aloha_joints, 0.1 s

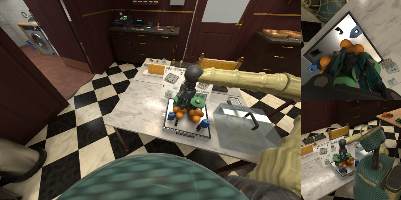R joints 104 66 77 132 94 86 -39, 545 -264 191, 0 1 -100, 97 24 0, 35. Torso joints 631. Base. Camera 130 -8 699, 68 -7 -73, -10 -100 0
[1.822, 1.155, 1.343, 2.300, 1.647, 1.500, -0.680, 0.31, 0.631, 0.000, 0.000, 0.000]

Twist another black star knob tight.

[1.830, 1.153, 1.338, 2.299, 1.648, 1.508, -0.235, 0.00, 0.630, 0.000, 0.000, 0.000]
